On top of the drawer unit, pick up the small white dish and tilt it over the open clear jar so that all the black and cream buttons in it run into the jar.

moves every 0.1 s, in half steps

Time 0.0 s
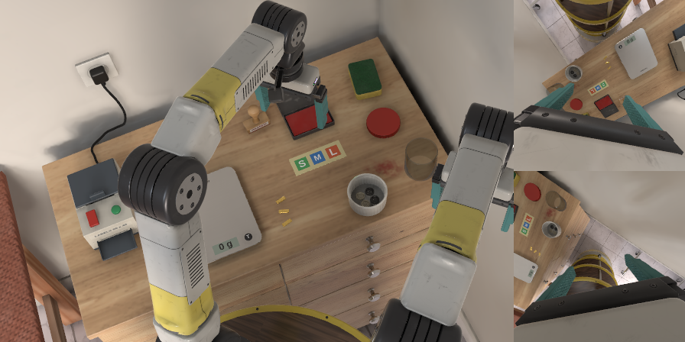C561 R547827394500600500591500458110e510754313 L471835457500600500409500542110e426759381

R500498498 L500498498
L502502498498498498500
L503510495493492497500
R498500498 L507522495487484496500
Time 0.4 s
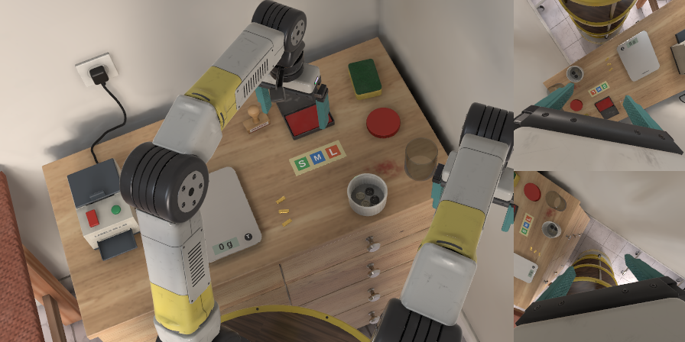C561 R547827394500600500591500458110e510754313 L472837457501600496408503538110e427760382

L513534494479476495500
L519546495473470492500
L521554495470466490500
L524560496468462491500
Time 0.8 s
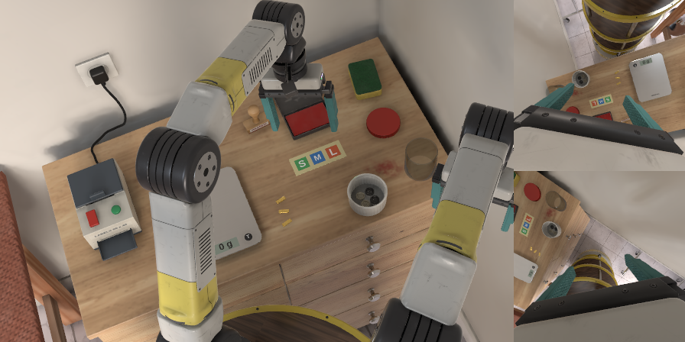C561 R547827394500600500591500458110e510754313 L476848456510597477402514514110e431764392

L526564496466460489500
L526568498466460489500
L524570500466460489500
L524570500466460489500
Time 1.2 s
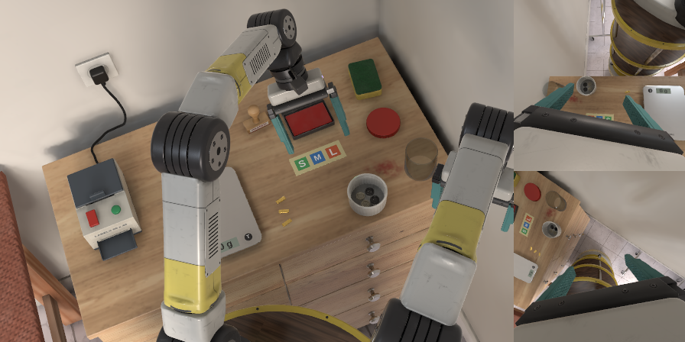C561 R547827394500600500591500458110e510754313 L482863457528586458404520479110e433773405

L524570500466460489500
L526570498466460489500
L526570498466462489500
L528570498468462489500
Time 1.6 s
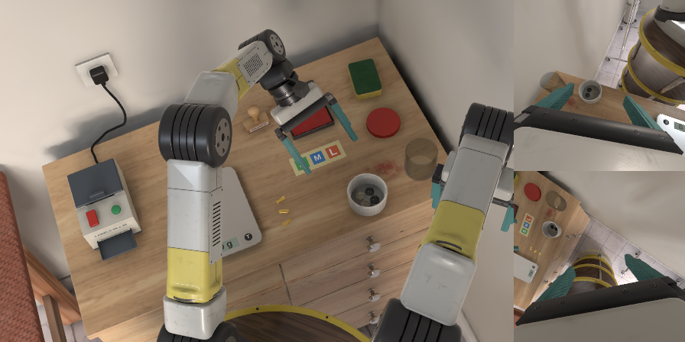C561 R547827394500600500591500458110e510754313 L488879457548571448417517447110e432785418

L528570496468460491500
L527566494466460491500
L529564494468462489500
L527558494472466490500
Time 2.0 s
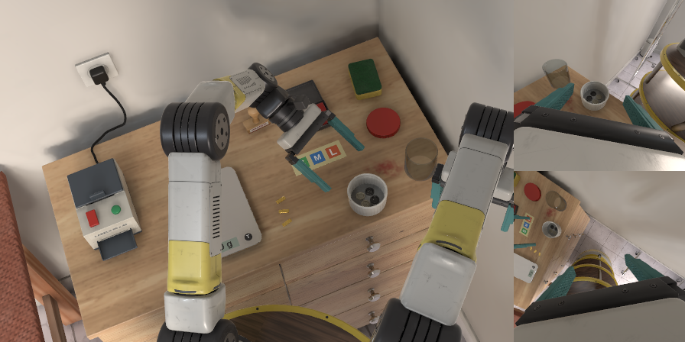C561 R547827394500600500591500458110e510754313 L495894456568554450437506422110e430796427

L523550492477472493500
L519540491485482496500
L515528492493492497500
L507516495
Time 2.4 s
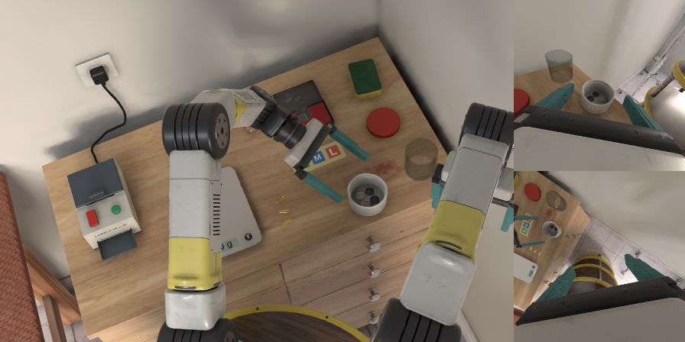C561 R547827394500600500591500458110e510754313 L498902455575546453447499415110e429803432

L501506496
hold
hold
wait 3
L497496496
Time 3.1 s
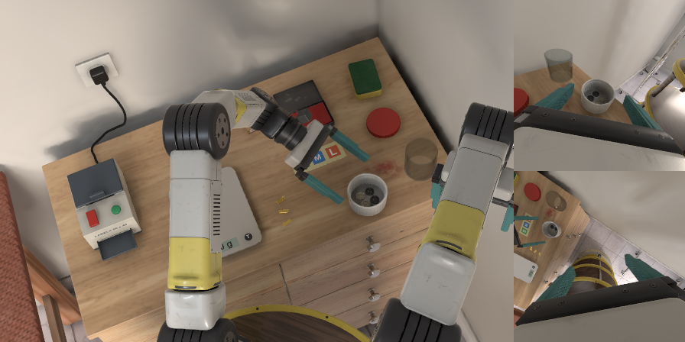C561 R547827394500600500591500458110e510754313 L499902454575547453447500415110e429804432

hold
hold
hold
L507506493
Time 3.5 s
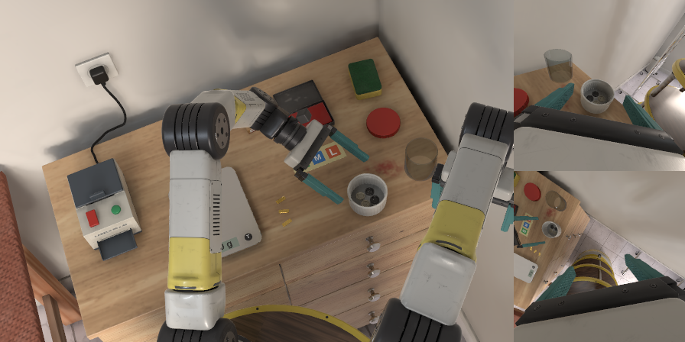C561 R547827394500600500591500458110e510754313 L498902454575547453447500415110e429804432

L516514485
L525526480
L529536479
L529540479
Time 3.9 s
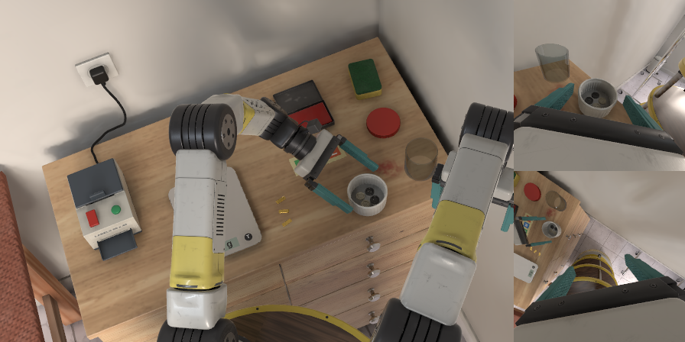C561 R547827394500600500591500458110e510754313 L504909450575547453447500415110e431807433

L525536480
L518526485
L511516490
L505506495
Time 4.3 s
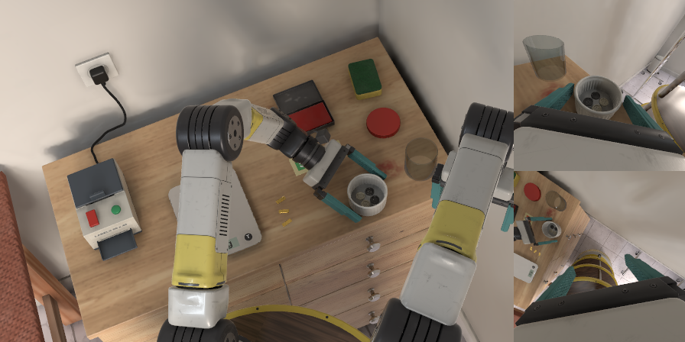C561 R547827394500600500591500458110e510754313 L508914448575547453447500415110e433810435

hold
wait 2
L498498498500500500467
hold
hold
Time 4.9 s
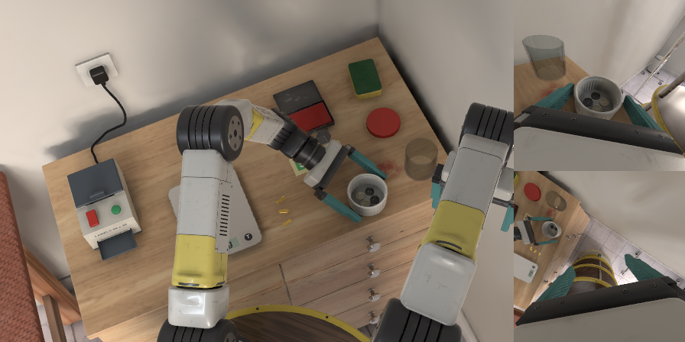C561 R547827394500600500591500458110e510754313 L508914448575547453447500415102e434810435

hold
L500500498
hold
L500492498
L502480498
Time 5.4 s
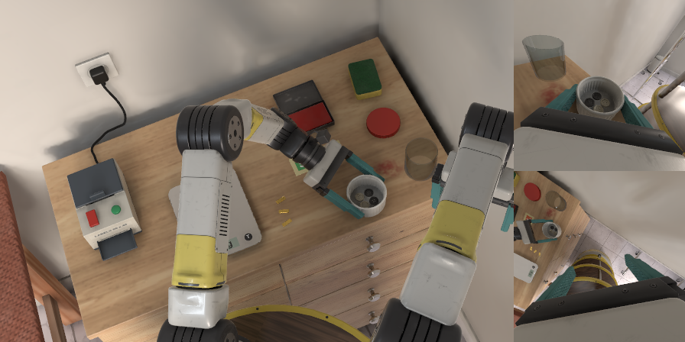C561 R547827394500600500591500458110e510754313 L508914448575547453447500415088e434810434

L504462497500498502500
L506444499498496502500
L510432499494492503500
L518430499487486508500
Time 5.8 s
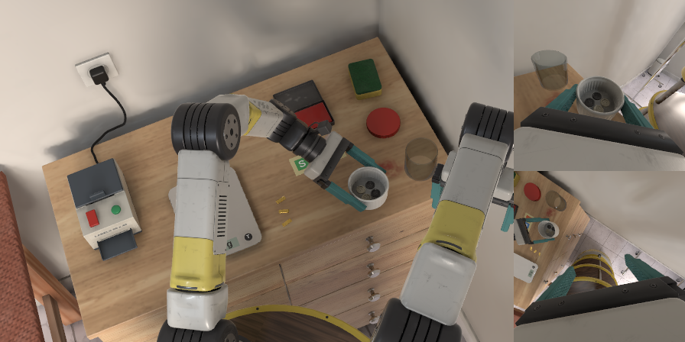C561 R547827394500600500591500458110e510754313 L509903448575547455450497414088e433802430

L524434500482480513500
L528444500480476513500
L530454498480474513500
L530462499480474513500
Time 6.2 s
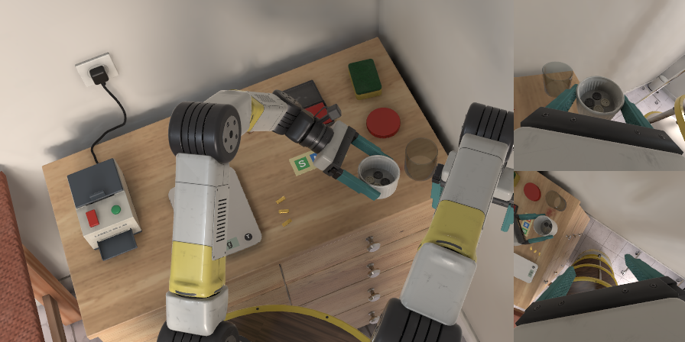C561 R547827394500600500591500458110e510754313 L515891448578549461467479408088e435791423

L532468499480476513500
L534474499482476513500
L536478499482474513500
L536482499480474513500
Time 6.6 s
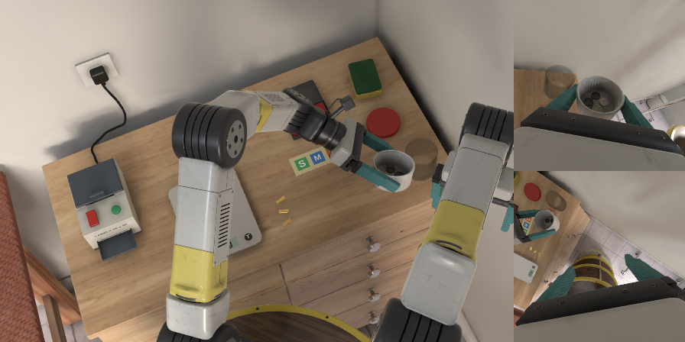C561 R547827394500600500591500458110e510754313 L523886448580552469488463408088e439786417

L536486499480476513500
L536490499482476513500
L534494499482476513500
L530498499484478513500
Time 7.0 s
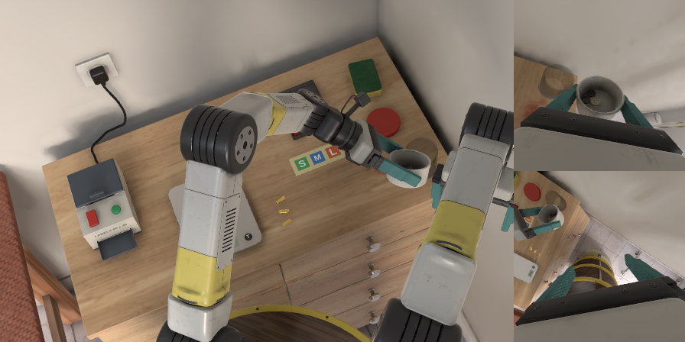C561 R547827394500600500591500458110e510754313 L531884448579556475509449414088e443783413

L524500500487484510500
L518500497491488505500
L510500499494492503500
L502498498
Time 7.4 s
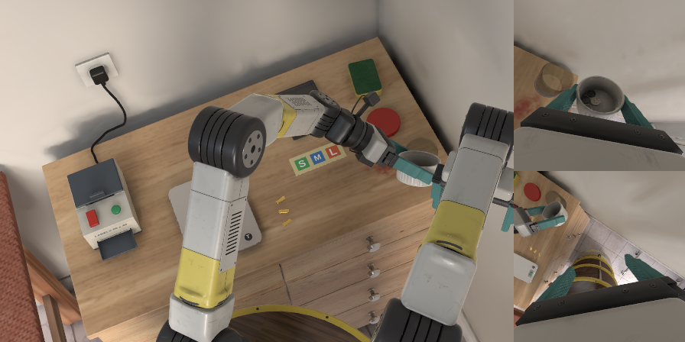C561 R547827394500600500591500458110e510754313 L536884448578558479520443420088e446782412

hold
hold
hold
L502498500494496501500
L504500501488492502500
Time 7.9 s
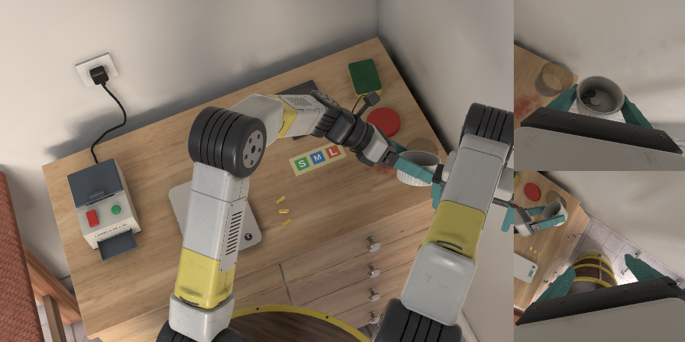C561 R547827394500600500591500458110e510754313 L536884449578558479522442421088e447782412

L508502501482488503500
L510502502476482504500
L511502504474480504500
L509500507472480504500
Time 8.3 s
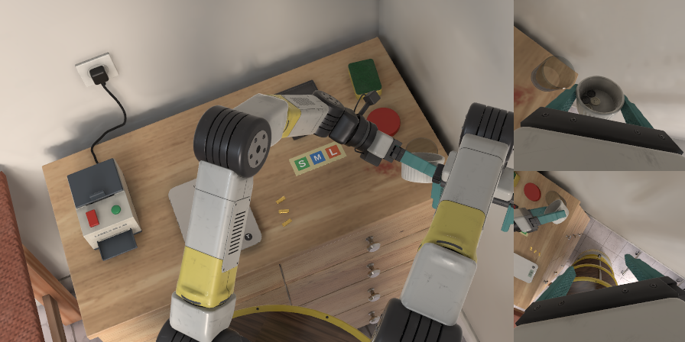C561 R547827394500600500591500458110e510754313 L538885450579557478532431435088e448784413

L509498509472478502500
L510498511472478500500
L508498511471478498500
L508496511471478496500
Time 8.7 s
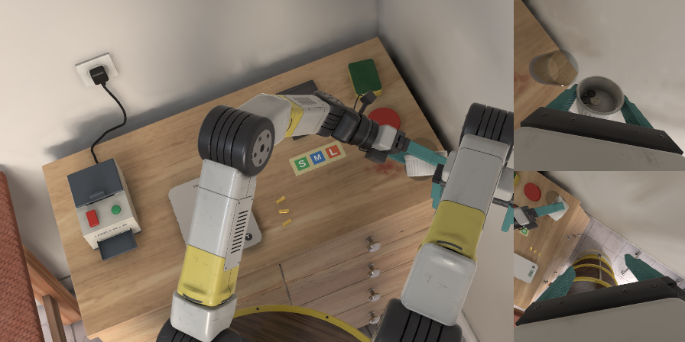C561 R547827394500600500591500458110e510754313 L541885452582553480542419458088e449786415

L508494511471478496500
L508494513471478496500e505514509
L506494513471478494500e503514510
L506492511473480492500
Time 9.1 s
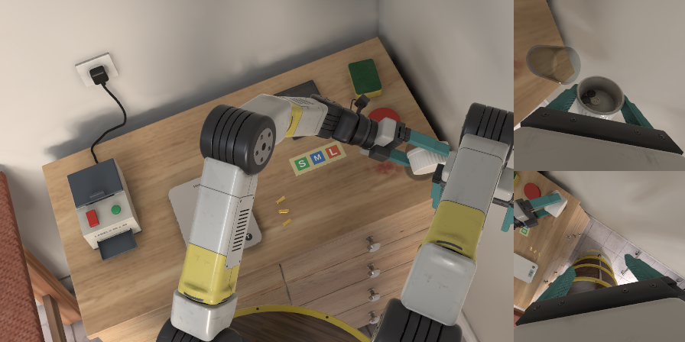C561 R547827394500600500591500458110e510754313 L543885455587546483544411485088e450789417

L501492510474482492500
L501494510474484492500
L501496508476486491500
L499496508478488491500
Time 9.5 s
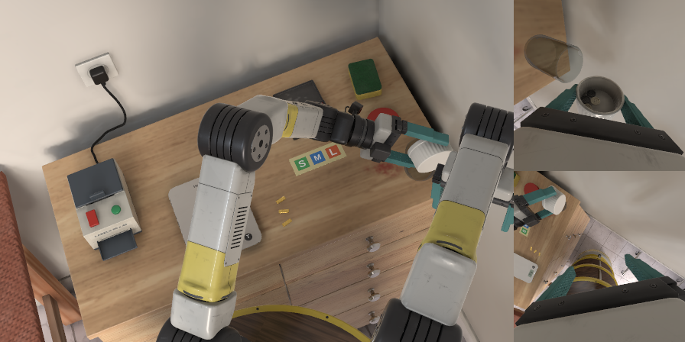C561 R547827394500600500591500458110e510754313 L543884458592537486539408508088e448791420

L499494506481490493500
L499496506483492492500
L499496506485494492500
L499498504487496494500
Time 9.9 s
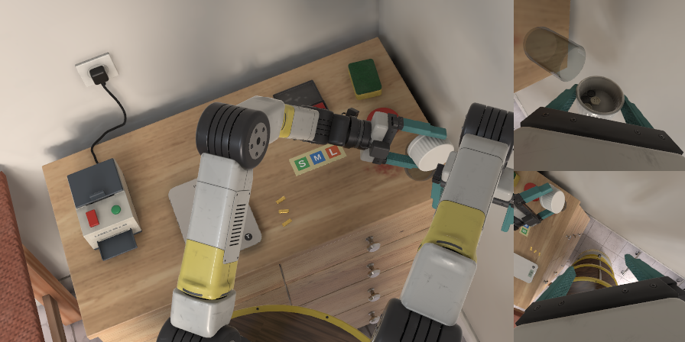C561 R547827394500600500591500458110e510754313 L543883460594530487532408523088e447794422

L497496505487496494500
L497496505487496494500
L497498505487498494500
L498498502487498494500
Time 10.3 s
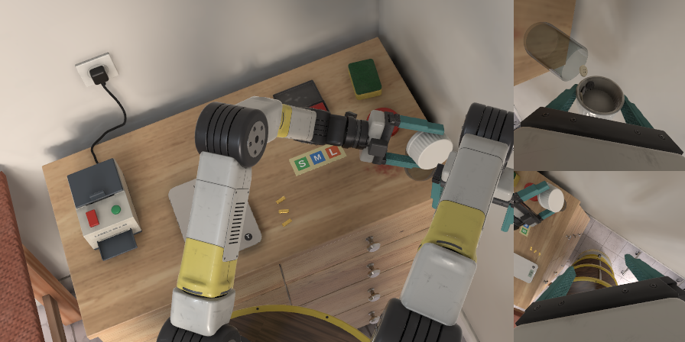C561 R547827394500600500591500458110e510754313 L543883461596525487528410533088e446797425

L496496503487498492500
L497498505487498492500
L497498505487498494500
L497498505487498494500
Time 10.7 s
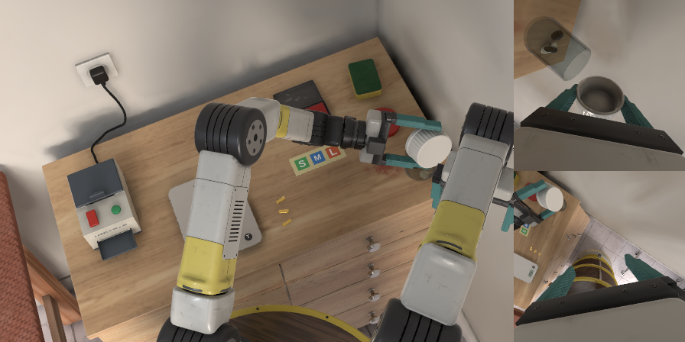C561 R547827394500600500591500458110e510754313 L543883462597519486523412542088e445801427

L495498505487498492500
L495500505484498490500
L497498505482500491500
L497498505483500492500
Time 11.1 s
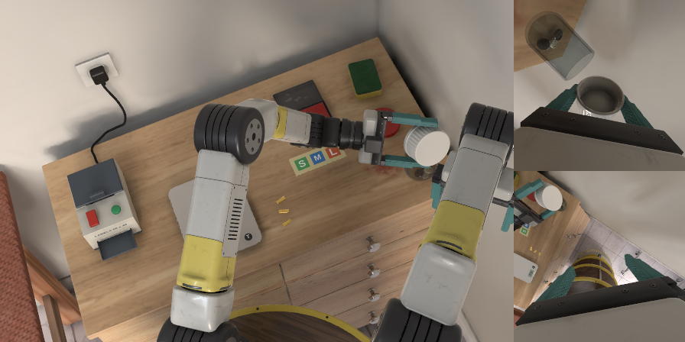C561 R547827394500600500591500458110e510754313 L542883464598511485517417553088e443806430

L494498503487500494500
L496498501491500495500
L498498500495500497500
hold
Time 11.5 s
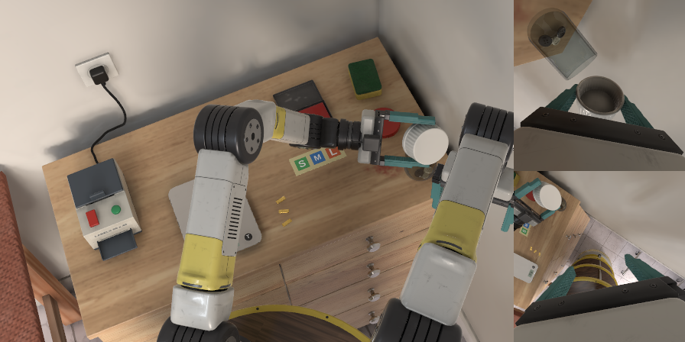C561 R547827394500600500591500458110e510754313 L541884464599506485514420559088e442809432

hold
hold
L497496496506502499500
L493494493514506496500
L484492490525510492500
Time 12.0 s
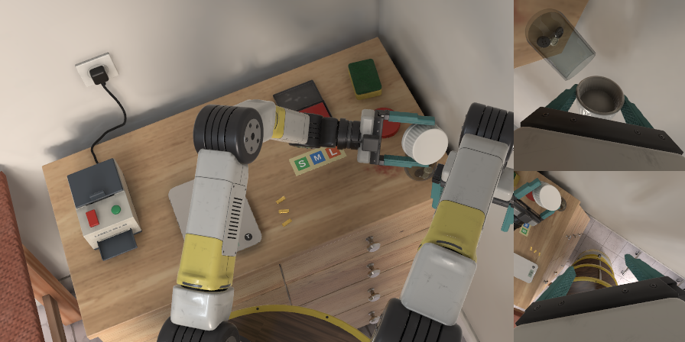C561 R547827394500600500591500458110e510754313 L541883464598506483514417555088e442809432

L480492487533512491500
L475492484541516490500
L471492482547518487500e500506502
L469494482549520487500e501506504
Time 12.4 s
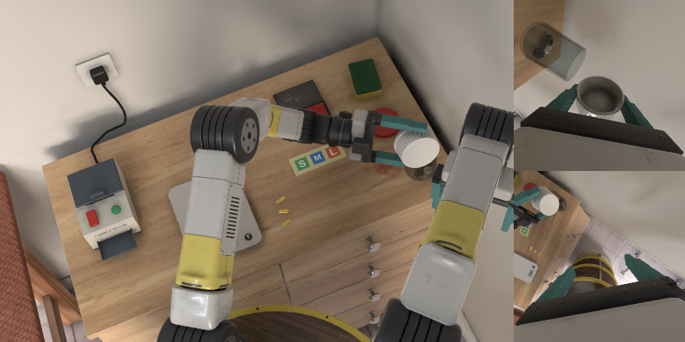C561 R547827394500600500591500458110e510754313 L536882461596505474512404526088e441809433

L471496482551520486500
L469500482551520486500
L469502482551520486500
L471504482549520489500
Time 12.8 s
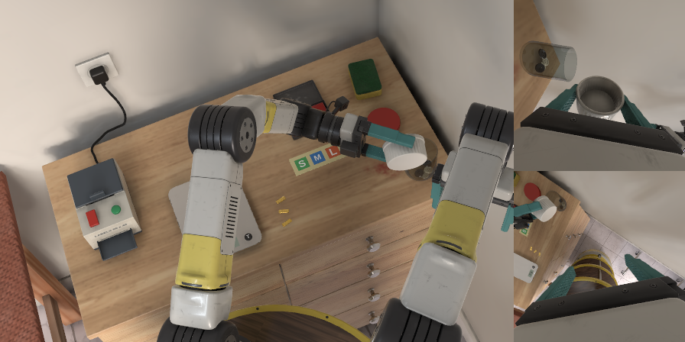C561 R547827394500600500591500458110e510754313 L529882458592508462503401486088e439809433

L471504482549520489500
L469508482551520486500
L469512484551520486500
L471514484551520486500
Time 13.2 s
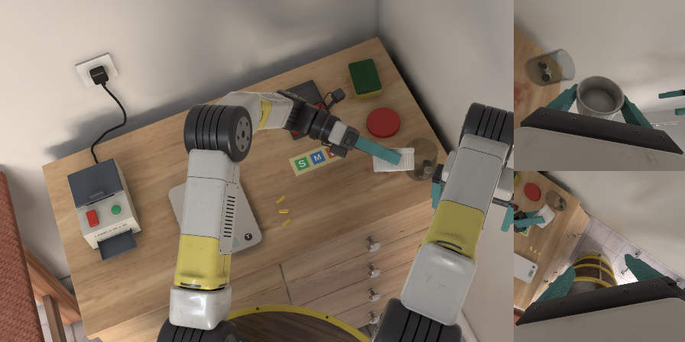C561 R547827394500600500591500458110e510754313 L523884454587516453489414450088e437808433

L473516484551520488500
L474518486551520488500
L474520486551520486500
L474524486549520487500
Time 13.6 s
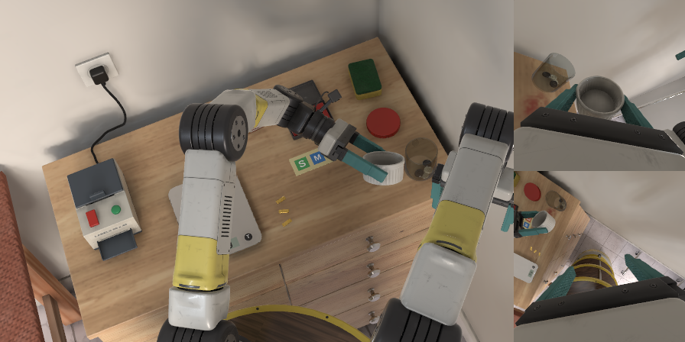C561 R547827394500600500591500458110e510754313 L517889451581527449472441424088e436805432

L476528489551520488500
L476532489551520488500
L476536489551520486500
L476544491549520487500
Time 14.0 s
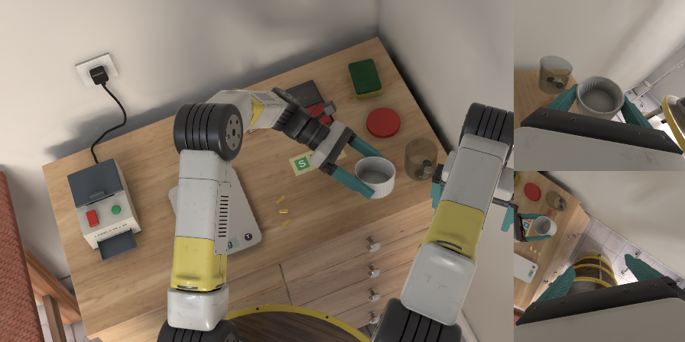C561 R547827394500600500591500458110e510754313 L512896449577540450455477414088e434803431

L478552491545518489500
L485556492529512494500
L489554494514504496500e506528513
L493544497506502499500e508530513
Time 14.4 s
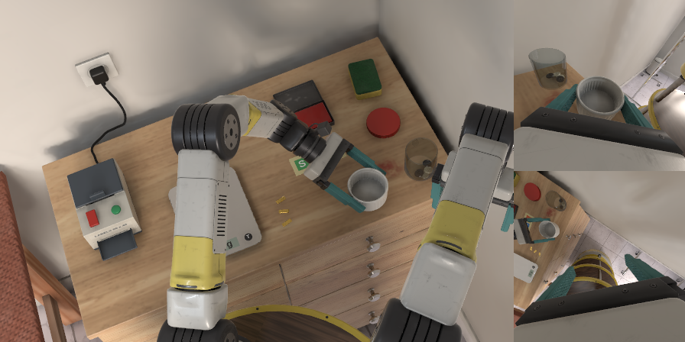C561 R547827394500600500591500458110e510754313 L508909448575546453447499415088e433806433

L495534497e506526511
L498522498
L500512498
hold
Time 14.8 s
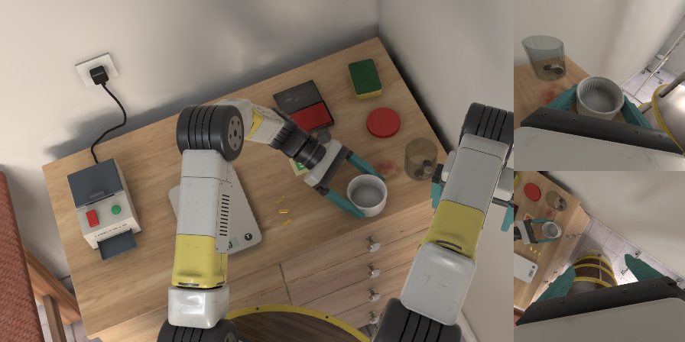C561 R547827394500600500591500458110e510754313 L508914448574547453446500416088e434810434

hold
L498500498500498500522
hold
hold
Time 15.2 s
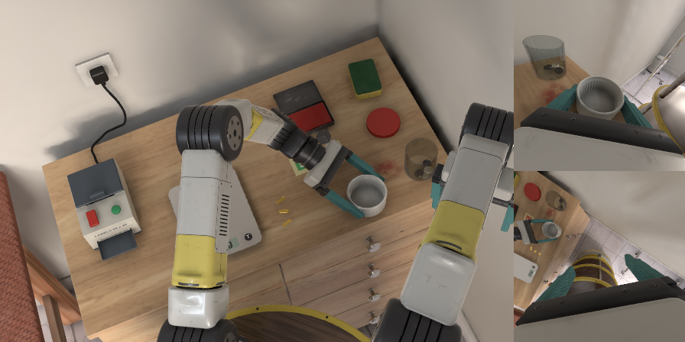C561 R547827394500600500591500458110e510754313 L508914448575547453447500415088e433810434

hold
hold
hold
L500496498
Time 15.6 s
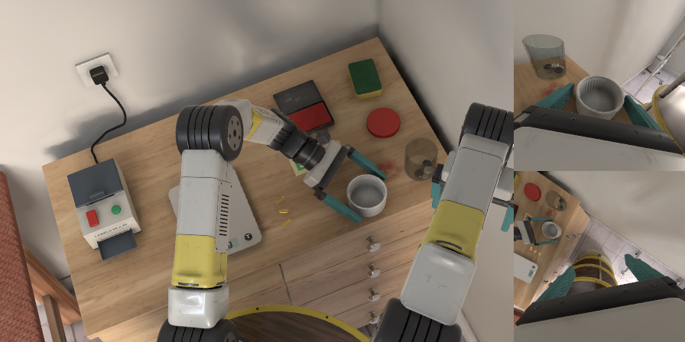C561 R547827394500600500591500458110e510754313 L508915448575547453447500415110e433810434

L496490501
L489482506
L479470511
L474458514
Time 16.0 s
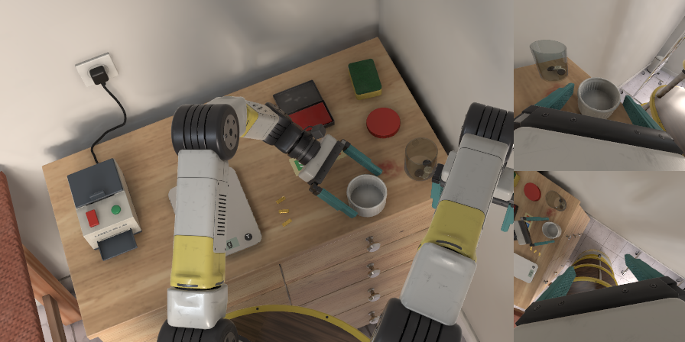C561 R547827394500600500591500458110e510754313 L505910450575547453447500415110e432808433

L468446519
L465438520
L463434520
L465434520
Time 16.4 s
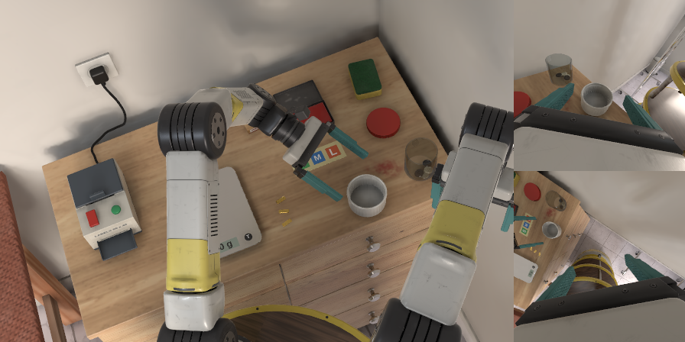C561 R547827394500600500591500458110e510754313 L497896455575547453447500415110e427800430

L470440517
L476450514
L483462509
L490476503
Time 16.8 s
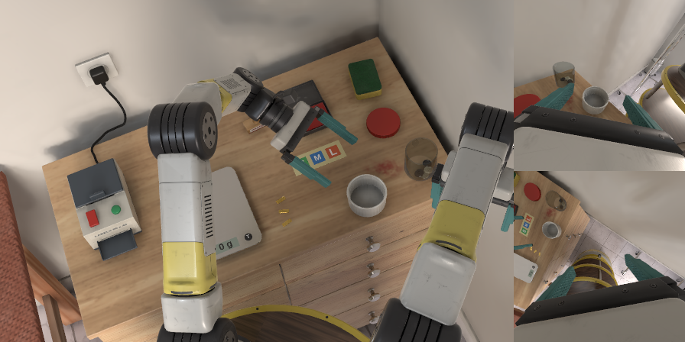C561 R547827394500600500591500458110e510754313 L492887458575547453447500415110e424795427

L496486501
hold
hold
L500500498
hold
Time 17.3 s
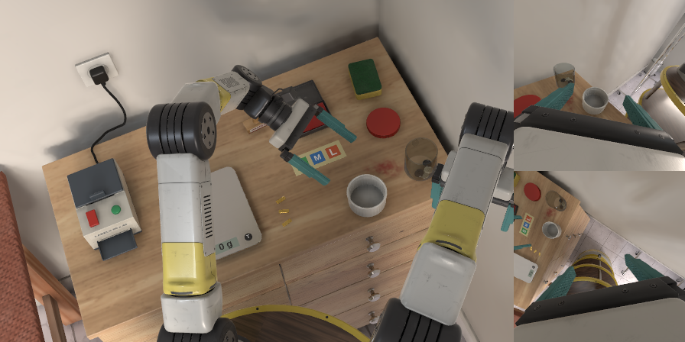C561 R547827394500600500591500458110e510754313 L492886458575547453447500415110e424794426

hold
hold
hold
hold
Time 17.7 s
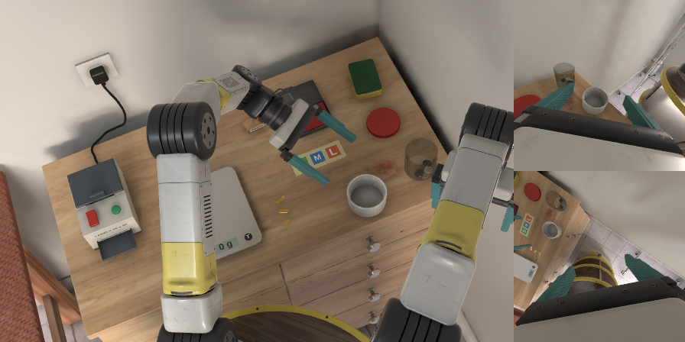C561 R547827394500600500591500458110e510754313 L492886458575547453447500415110e424795426

hold
hold
hold
hold
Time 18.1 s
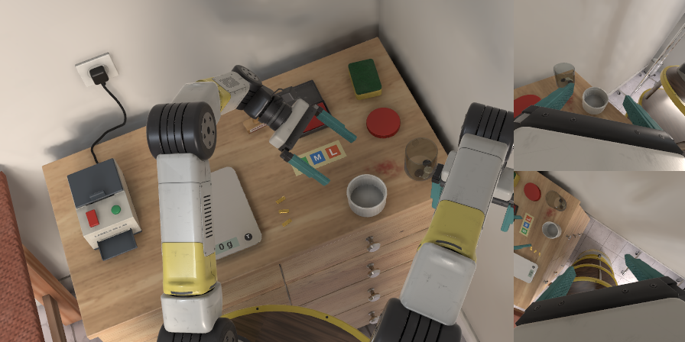C561 R547827394500600500591500458110e510754313 L492886458575547453447500415110e424795426

done
